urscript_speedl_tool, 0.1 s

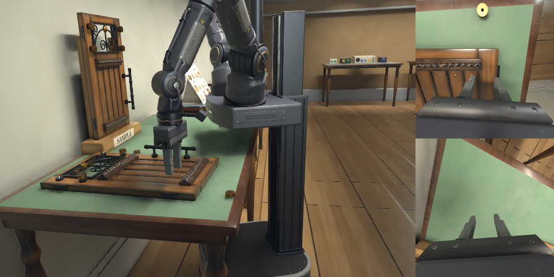R -189 252 1846, 1 100 0, 95 0 31, 42. L -105 306 847, 0 100 0, -33 0 -94, 42. Base. Camera 385, -1 26 97, 100 4 0

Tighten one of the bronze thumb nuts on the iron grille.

speedl(in_tool([0.000, 0.000, 0.000, 0.00, 0.00, 0.00]), a=5) # right
rq_move(159) # right
speedl(in_tool([0.237, 0.020, 0.016, -0.02, -0.04, -1.46]), a=5) # left
rq_move(157) # left
set_base([0.000, 0.000, 0.00])
